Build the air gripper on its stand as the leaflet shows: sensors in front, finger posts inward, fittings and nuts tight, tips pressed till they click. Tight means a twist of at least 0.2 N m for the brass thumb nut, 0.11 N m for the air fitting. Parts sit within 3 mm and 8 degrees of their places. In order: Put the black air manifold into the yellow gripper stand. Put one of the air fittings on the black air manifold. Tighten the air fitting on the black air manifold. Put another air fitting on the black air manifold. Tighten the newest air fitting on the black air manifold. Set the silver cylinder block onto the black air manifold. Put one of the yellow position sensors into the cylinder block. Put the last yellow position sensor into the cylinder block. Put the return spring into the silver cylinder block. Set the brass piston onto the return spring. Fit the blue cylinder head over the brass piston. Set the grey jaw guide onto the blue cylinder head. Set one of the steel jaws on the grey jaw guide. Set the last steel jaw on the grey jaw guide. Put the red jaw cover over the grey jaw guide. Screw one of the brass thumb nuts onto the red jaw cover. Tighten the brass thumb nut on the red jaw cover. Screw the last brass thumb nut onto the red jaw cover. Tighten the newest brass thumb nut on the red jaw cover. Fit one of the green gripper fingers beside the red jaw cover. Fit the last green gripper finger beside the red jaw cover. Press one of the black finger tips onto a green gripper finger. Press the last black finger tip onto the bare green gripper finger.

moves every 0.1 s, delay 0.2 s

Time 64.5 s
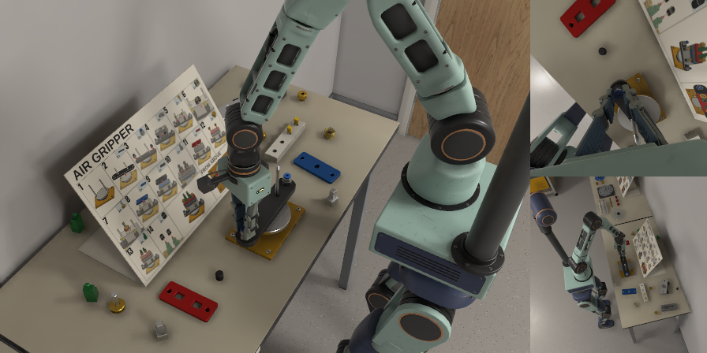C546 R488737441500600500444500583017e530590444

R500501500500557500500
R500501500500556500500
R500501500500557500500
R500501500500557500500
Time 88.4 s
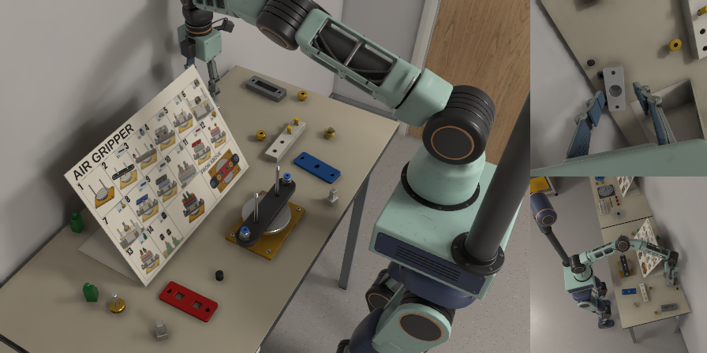C546 R459729551500600500583500445062e509635482

R497495500500450499500
R496498500500449500500
R497500499500448500500
R497500499500449500500
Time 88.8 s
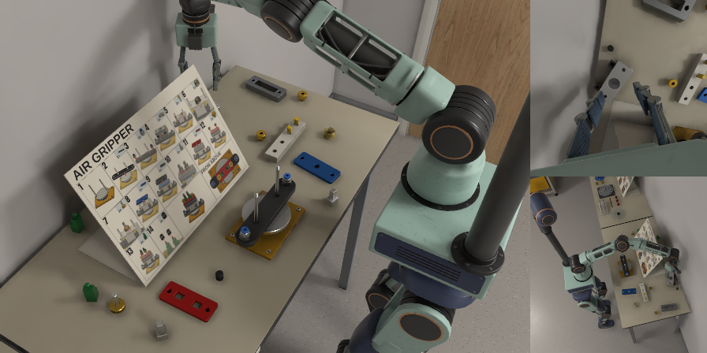C546 R458725551500600500600500507062e510633483

R497501500500449500500
R497503501500449500500
R497506500500449500500
R497511499500449500500
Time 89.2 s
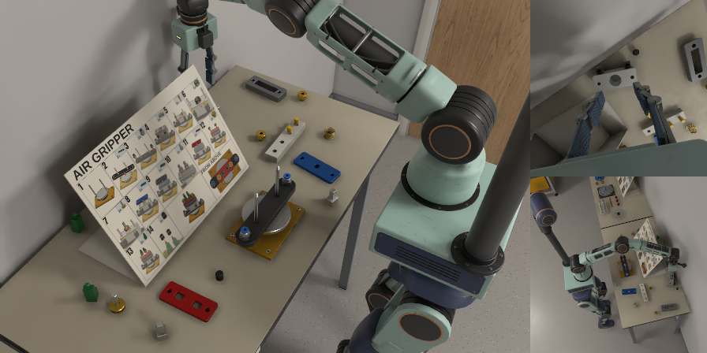C546 R457725551500600500567500575062e512632486

R497515499500449500500e499509505
R498519500500449500500
R497522500500452500500
R497522500500456500500
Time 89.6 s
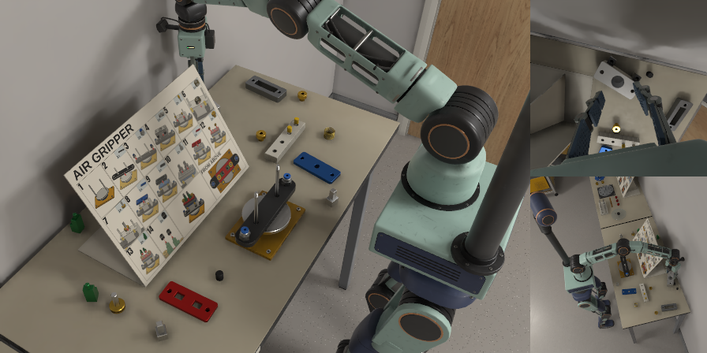C546 R456730551501600499496501600062e513635489

R498518500500468500500
R499513500500479500500
R499506500500489501500
hold
